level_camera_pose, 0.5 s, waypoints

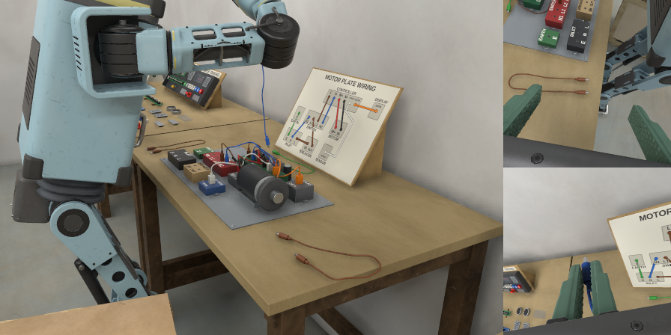R 50 52 1482, 42 56 71, 65 37 -67, 10. L -397 268 1643, 32 71 -62, -88 -1 -47, 99. Base. Camera 518, 0 35 94, 100 0 0
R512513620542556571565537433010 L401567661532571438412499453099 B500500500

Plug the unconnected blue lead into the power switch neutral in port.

R500524644508574566527563427000
